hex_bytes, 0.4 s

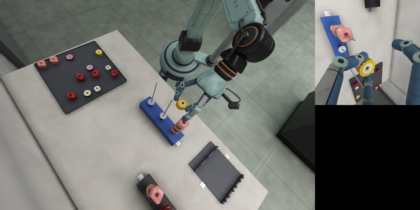R 171 435 200, -43 83 -37, -89 -46 0, 58, tips 0 -7 147, 50 29 147, -39 25 148. Base. Camera 743, 15 90 42, 99 -16 0

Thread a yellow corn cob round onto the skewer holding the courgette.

8857437FB7F0818816B1A800800800800800800800800800800800800
